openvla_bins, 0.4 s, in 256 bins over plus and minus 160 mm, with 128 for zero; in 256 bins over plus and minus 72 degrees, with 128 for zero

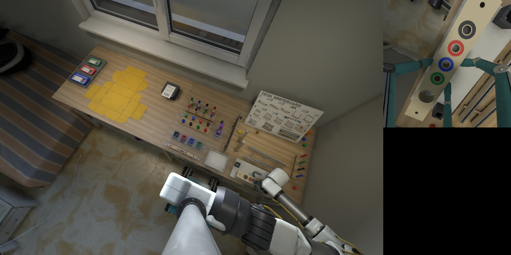R 437 358 1120, 1 36 93, 44 -84 32, 54, tips 0 -36 200, 27 17 200, -27 17 200. Base. Camera 1254, -1 -36 -93

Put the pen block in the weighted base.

128 129 131 128 128 128 57 128 128 128 128 128 128 128 128 128 128 128 128
